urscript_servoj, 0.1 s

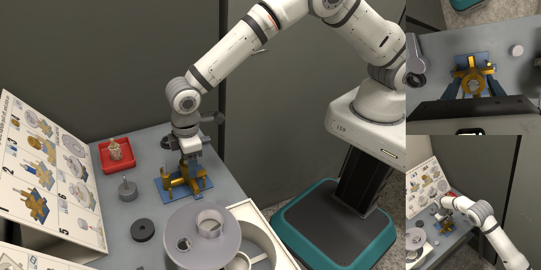R joints 18 49 78 0 53 0, 676 -196 69, 0 0 -100, 30 95 0, 62. Torso joints 498. Base. Camera 975 290 633, -46 -63 -63, -80 60 -3
servoj([0.3077, 0.8553, 1.3542, -0.0040, 0.9335, -0.0026])
rq_move(110)
set_torso([0.498])
set_base([0.000, 0.000, 0.0000])

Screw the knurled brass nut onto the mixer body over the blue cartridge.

servoj([0.3076, 0.8555, 1.3549, -0.0044, 0.9311, -0.5172])
